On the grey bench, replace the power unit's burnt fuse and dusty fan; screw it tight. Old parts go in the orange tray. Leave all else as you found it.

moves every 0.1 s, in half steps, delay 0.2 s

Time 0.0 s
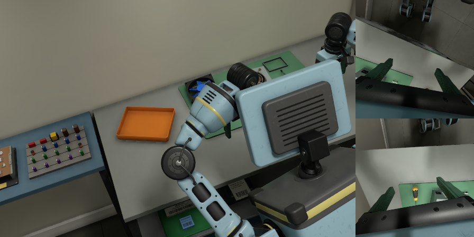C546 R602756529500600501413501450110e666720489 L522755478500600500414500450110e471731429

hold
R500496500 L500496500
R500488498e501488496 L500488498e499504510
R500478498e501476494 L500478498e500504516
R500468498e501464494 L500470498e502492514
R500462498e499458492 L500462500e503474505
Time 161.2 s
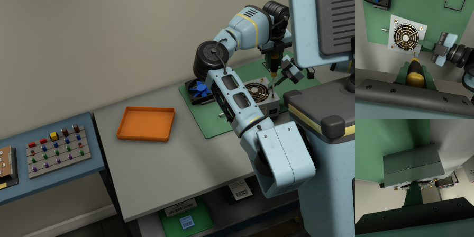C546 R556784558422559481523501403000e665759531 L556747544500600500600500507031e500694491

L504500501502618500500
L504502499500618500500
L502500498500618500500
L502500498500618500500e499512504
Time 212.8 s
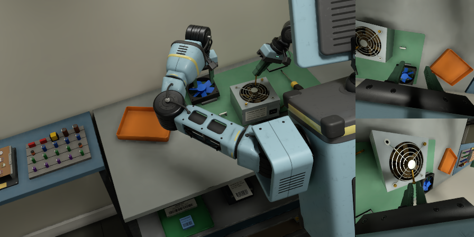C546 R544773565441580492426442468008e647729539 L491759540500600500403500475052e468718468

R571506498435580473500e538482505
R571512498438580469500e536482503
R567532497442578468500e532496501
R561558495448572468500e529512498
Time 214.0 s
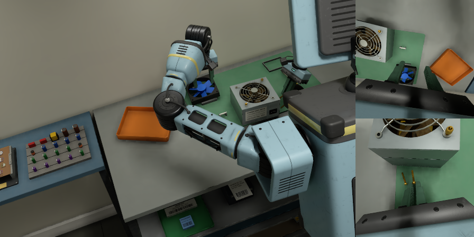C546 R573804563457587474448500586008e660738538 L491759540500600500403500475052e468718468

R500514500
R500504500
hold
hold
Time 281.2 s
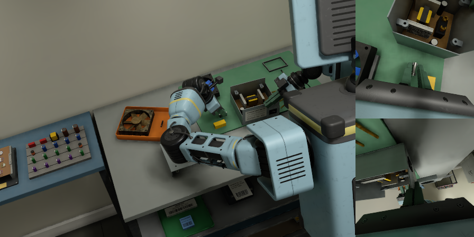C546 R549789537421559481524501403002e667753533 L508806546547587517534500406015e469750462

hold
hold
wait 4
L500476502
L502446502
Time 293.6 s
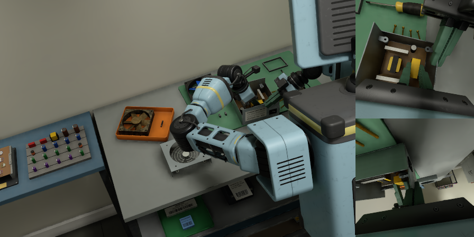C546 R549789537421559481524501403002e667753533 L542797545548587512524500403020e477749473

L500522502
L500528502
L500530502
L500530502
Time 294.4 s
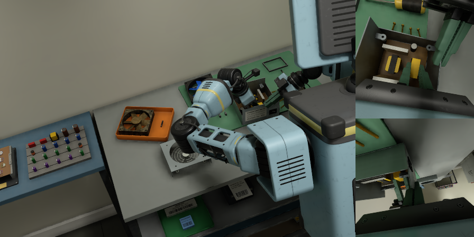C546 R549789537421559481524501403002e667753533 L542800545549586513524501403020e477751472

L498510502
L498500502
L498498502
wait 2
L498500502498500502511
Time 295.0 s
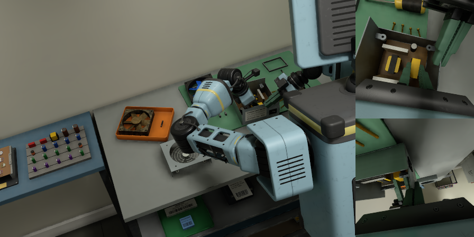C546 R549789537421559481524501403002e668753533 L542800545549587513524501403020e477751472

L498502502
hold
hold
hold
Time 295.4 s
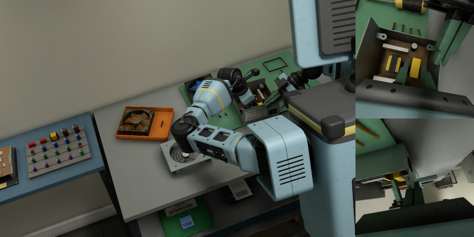C546 R549789537421559481524501403002e667753533 L542799546548587512524500403031e477751473

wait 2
R500508500
R500502500498500500513
hold
R500500500500500500500
hold
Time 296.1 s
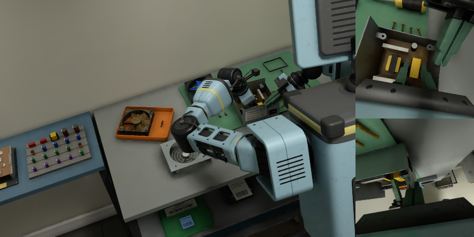C546 R549789537421559481524500403006e668753533 L542800546548587512524500403031e477751473

hold
hold
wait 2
R502472500e503478508 L500474500
R508444503 L500444500500498500500
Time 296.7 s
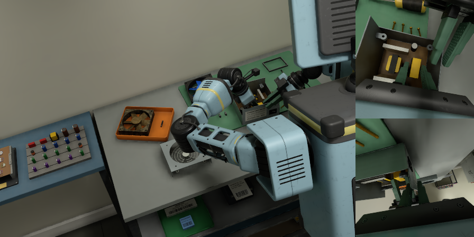C546 R549789537421559481524500403015e668753533 L542800546548587512524500403031e477751473

R537436511 L492430503500494502500
R568450518 L479438509498486502500
R588466523 L445454531495464503500
R591480525e579486481 L410478548495444505500
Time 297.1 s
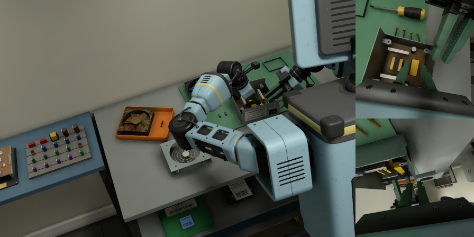C546 R552780538421559481524500403015e671748535 L541790546547587513526500404031e476747473

R579488523e568488479 L389496557495432503500
R560490517e551492483 L380502562498424500484
R533496509 L380512562500424498500
R512500504 L380520560503424496500
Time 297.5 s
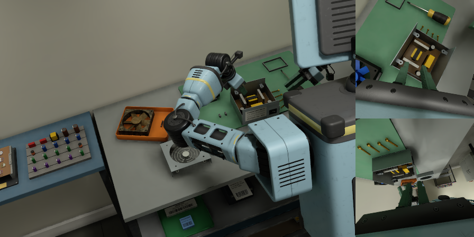C546 R571774543421559481523501403015e688744531 L524783555537589526560498420031e472741471

L382526560505426493500
L382534560507426491500
L387538559512428490500
L391538557516432488500
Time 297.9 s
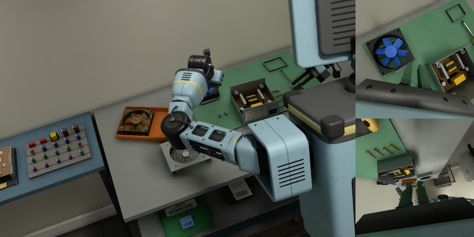C546 R576774544421559481524500403015e691744530 L495788570518587546596495471015e471743469

L406534547514444488500
L430526535512458490500
L463516519509476495500
hold
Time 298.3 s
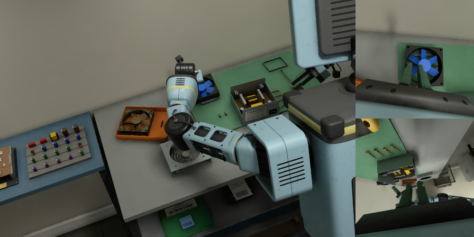C546 R576774544422559481524500403015e691744530 L473795581501581558598487516015e475746472

hold
L502500500
hold
hold
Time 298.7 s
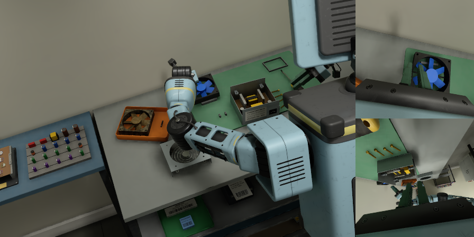C546 R576774544421559481524500403015e691744530 L470796582498580560596485523015e475747472

hold
hold
hold
L502498500
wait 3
L501514494499498504500
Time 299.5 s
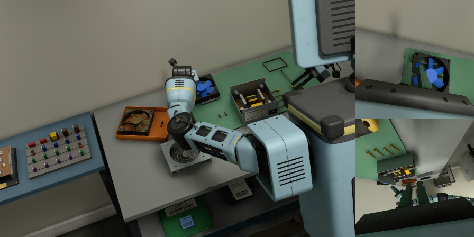C546 R576774544421559481524500403015e691744530 L471796582498580561596485522015e475747472

L503528490499498508500
L505532495499498506500
L502528498
L504528501
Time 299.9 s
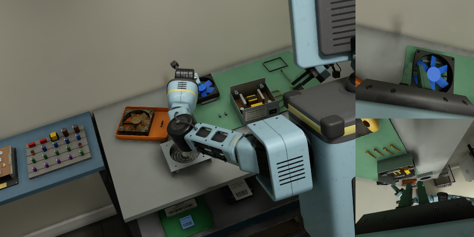C546 R576774544421559481524500403015e691744530 L471800581494580560597489524015e475748472

L502524502
L500514500
L500504500
L500500500
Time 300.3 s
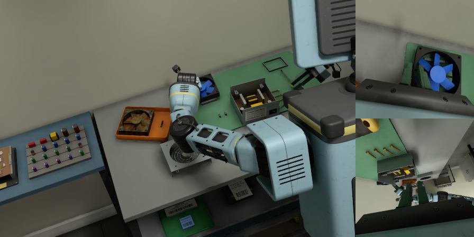C546 R576774544421559481524500403015e691744530 L472805581494580560597489524015e476750472

L500500500500500500485
hold
hold
hold
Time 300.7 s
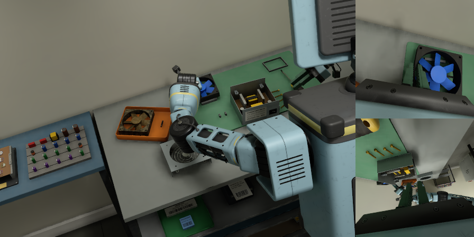C546 R576774544421559481524500403015e691744530 L472805581494580560597489524005e476750472

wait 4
L502472500e492480499
L504442499
L513414492500500502500
L531410480498500502500
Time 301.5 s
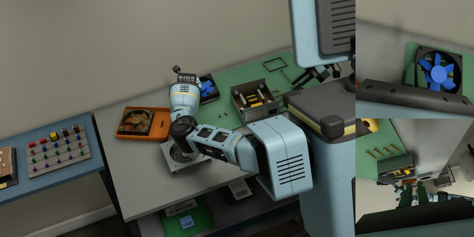C546 R576774544422559481524500403015e691744530 L472803581494580560597489524004e476749472

L555416467498500502500
L579438455495500503500
L597466445495500505500
L605484440495500505500
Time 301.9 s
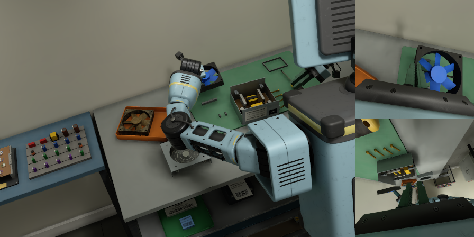C546 R576774544421559481524500403015e691744530 L479785577493580559597491524004e470742469

L610494437495500505500
L610494437495500505500
L610494439495500503500
L605498440495500503500e520502527
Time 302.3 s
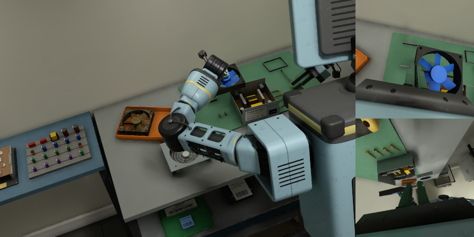C546 R576774544421559481524500403015e691744530 L500780564489581557597496524004e469741466

L579516455495500503500
L550534473
L524548487498500500500
L507546497
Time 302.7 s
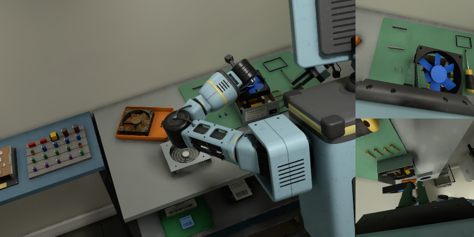C546 R576774544421559481524500403015e691744530 L521780552486582555597500525004e472742471

L500530500
hold
hold
hold
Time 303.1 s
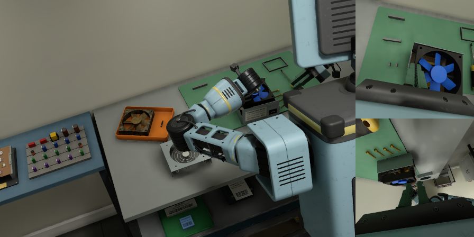C546 R576774544422559481524500403015e691744530 L524789551486583554597501525004e474747471

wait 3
L500506500
L500512500500502500500
L500514500
L500508502
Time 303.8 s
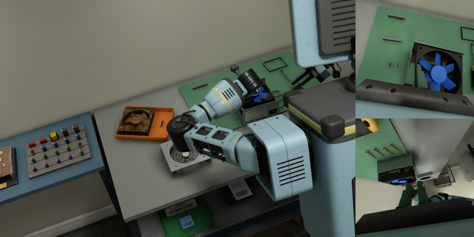C546 R576774544421559481524500403015e691744530 L524790551486583554597501524004e474748471

L500504500
hold
hold
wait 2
L500504500498500500510
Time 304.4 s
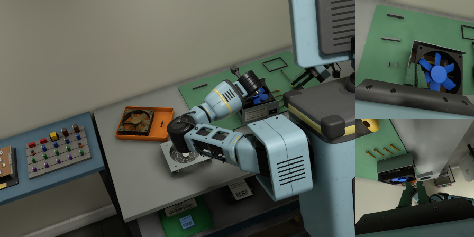C546 R576774544421559481524500403015e691744530 L524791551486583554597501524004e474748470

L500504500498500500509
hold
hold
hold
hold
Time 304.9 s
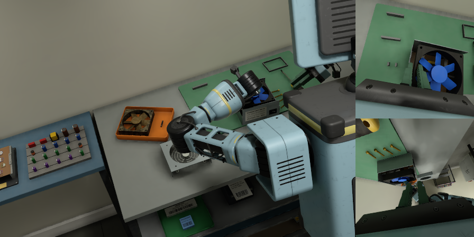C546 R576774544421559481524500403015e691744530 L524791551486583554597501524013e474748470

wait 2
L500472500500502500500
L495446495497506504500
L471452476490530517500
L446476456479556531500e453444459
L427498443475572537500e446442440
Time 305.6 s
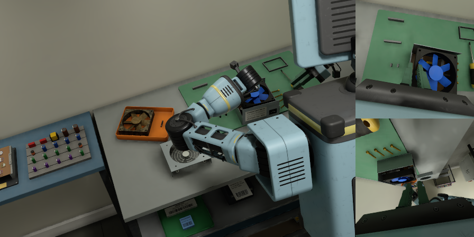C546 R576774544421559481524500403015e691744530 L523784550487584553598504519013e473745471

L422512438472580538518e451452430
L424518437473584537500e458458427
L426516439473586533500e464464428
L426516439473584531500e471474431
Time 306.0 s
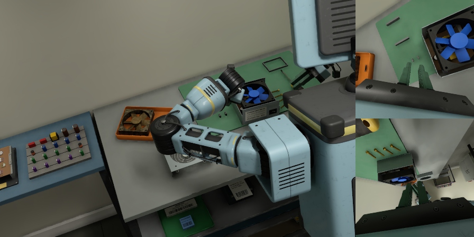C546 R576774544421559481524500403015e691744530 L507784537489590543588529462027e463734459

L426514441476584527500
L428514441476584525500
L428518441477584523500
L429516443479582519500
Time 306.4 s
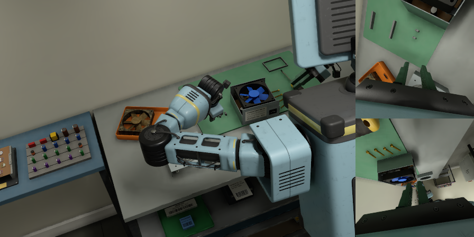C546 R576774544421559481524500403015e691744530 L489788522493595529533530410031e455727440

L429514445480582515500
L431514446480582513500
L433514446482582512500
L433514444482582510500
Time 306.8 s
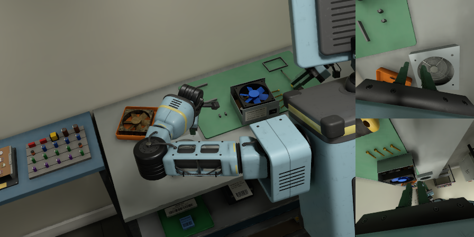C546 R576774544421559481524500403015e691744530 L476791511496598519479518404031e454726430

L433514446483582506500
L433514448483580504500
L438514451486574502500
L446512456488568502500
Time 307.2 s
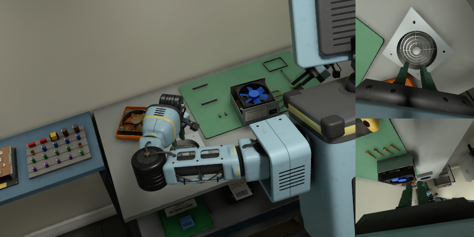C546 R576774544421559481524500403015e691744530 L461794499499600508426504432031e453726421

L467506473492544501500
L487502490
R500500500
L500500500
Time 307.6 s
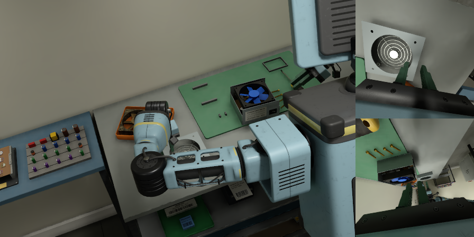C546 R576774544421559481524500403015e691744530 L452796492500600500406500467031e453725416

hold
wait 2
L500520500
L500538500
L500540500
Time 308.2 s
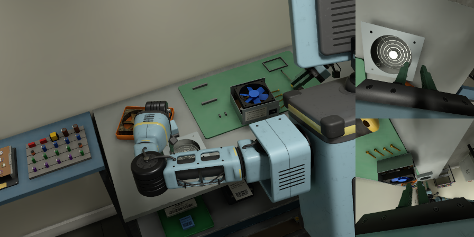C546 R576774544421559481524500403015e691744530 L452796492500600500406500466031e453725416

L500530500
L500518498
Le499494504
L500500500
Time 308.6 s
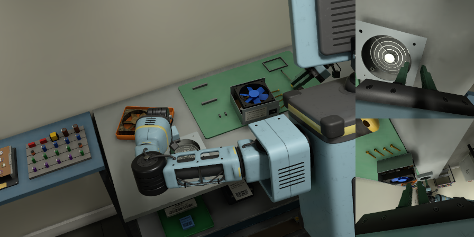C546 R576774544421559481524500403015e691744530 L452804492500600500406500466031e453727418

hold
hold
L500500500500500500469
hold
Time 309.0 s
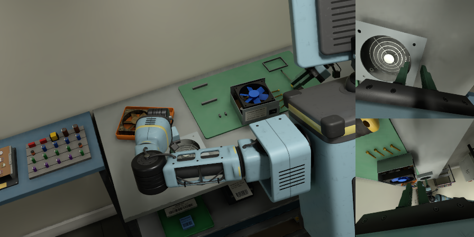C546 R576774544421559481524500403015e691744530 L452805491500600500406500466031e453726418

hold
hold
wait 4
L502472502
L505446505
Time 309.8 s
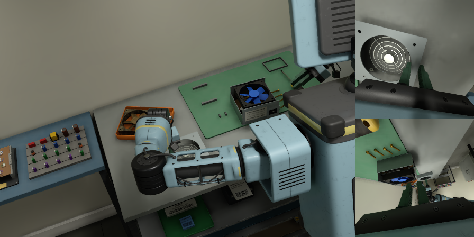C546 R576774544421559481524500403015e691744530 L452805491500600500406500466020e453726418

L525434520500502500500
L548438535
L569442556500502498500
L583450568500504498500
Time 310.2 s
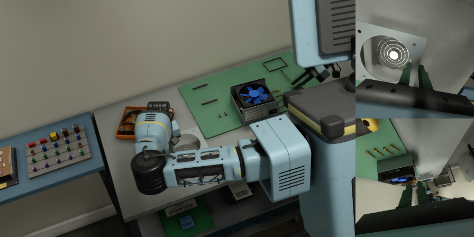C546 R575774544421559481524500403015e691744530 L454796493499600500406499467020e453725418

L591454571500504498500e506490584
L591454571500504498500
L591458571500504498500
L593468572
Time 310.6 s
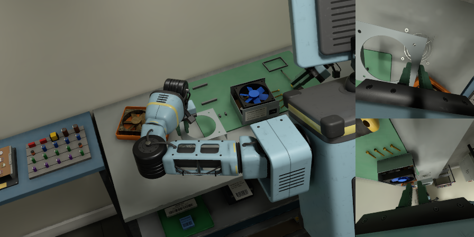C546 R575774544422559481524500403015e691744530 L470785507499600499405499469020e454724432

L593478574500504498500
L596484576e539492594
L596490576500504498500e547492594
L594494576502504498500e556496593
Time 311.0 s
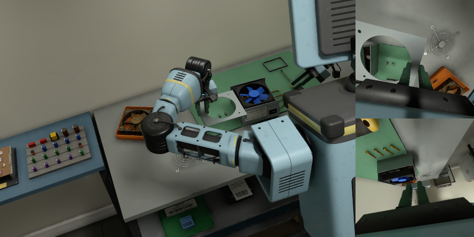C546 R575774544422559481524500403015e691744530 L493778525499600499404498472020e462722459

L596498576502504498500e562500590
L591500571500504498500e567500582
L573506557
L551510540
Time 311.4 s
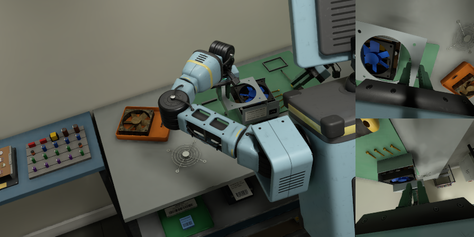C546 R575774544422559481524500403015e691744530 L511777540498600499404498474020e472721475

L523510519503502496500
hold
hold
L500498498
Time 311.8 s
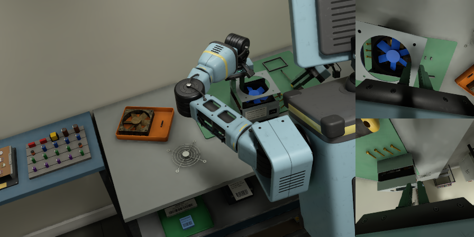C546 R576774544422559481524500403015e691744530 L523779549499600500403499475020e482722485

hold
hold
hold
L502500500500500502500
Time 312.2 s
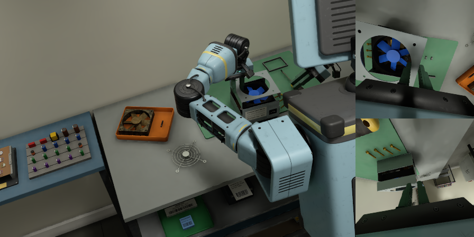C546 R576774544421559481524500403015e691744530 L523779549499600500403499476020e482722485

L504502503499500506500
L502504502499500506500
L496506499
L494508497503500496500
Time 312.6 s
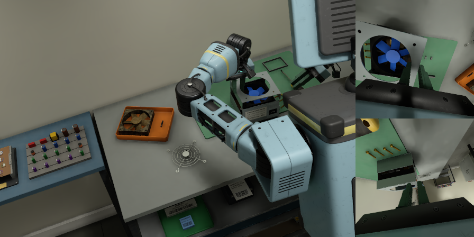C546 R576774544421559481524500403015e691744530 L523780549496600499403496476020e483722486

L496510497503500494500
L498506500501500496500
hold
hold
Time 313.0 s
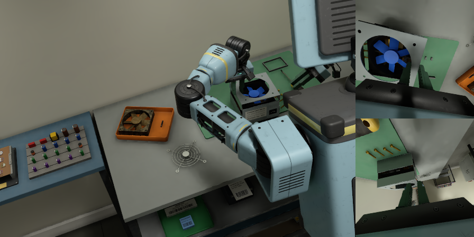C546 R576774544421559481524500403015e691744530 L523782549497600500403497475020e482723485

hold
L500510500
L500520500
L500522500
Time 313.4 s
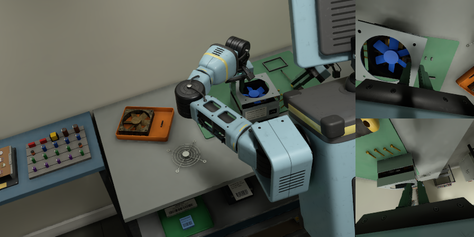C546 R576774544421559481524500403015e691744530 L522783549497600500403497475020e482724485

L500516500
L502512498500500498500
L502508498
L500506498
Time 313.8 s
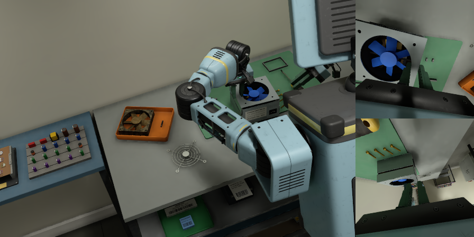C546 R576774544421559481524500403015e691744530 L523787549497600500403497475020e482726485

hold
hold
hold
hold
L500498500
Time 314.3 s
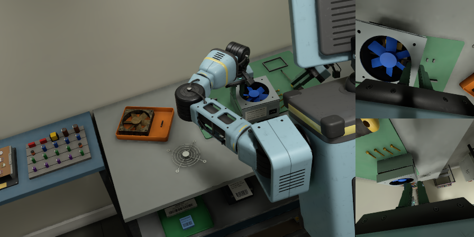C546 R576774544421559481524500403015e691744530 L523788549498600501403498475020e482727485

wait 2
L500498498
hold
L500498500
hold
L500498500
L500500500500500500510
L500500500500500500506
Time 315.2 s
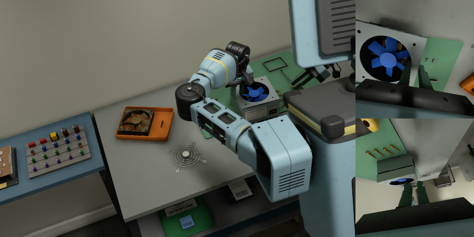C546 R576774544421559481524500403015e691744530 L523787549498600500403498476020e482726485

hold
hold
hold
hold
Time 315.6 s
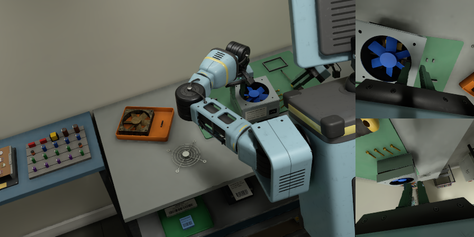C546 R576774544421559481524500403015e691744530 L523787549498600500403498476026e482726485

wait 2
L493476493
L480458483
L453478459500498500500
L429514433500496500516
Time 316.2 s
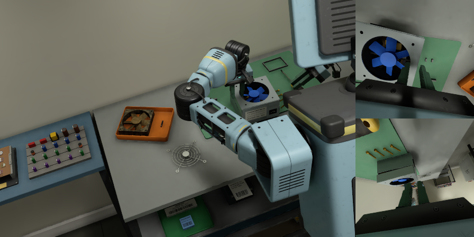C546 R576774544421559481524500403015e691744530 L521784548498600500403498476026e481726484

L415530419500494498500
L413534417
L413536417500496500500e443506403
L415536419500496500500e451502402
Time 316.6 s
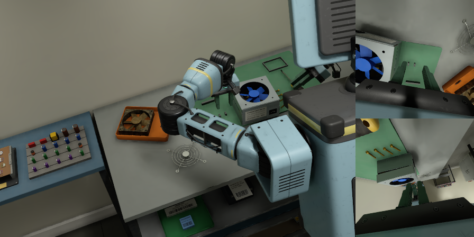C546 R575774544421559481524500403015e691744530 L506787533498600500404499473042e469726471

L413536419498496498500e459502401
L413536417498496498500
L411534417500494500500
L415536419500494500500
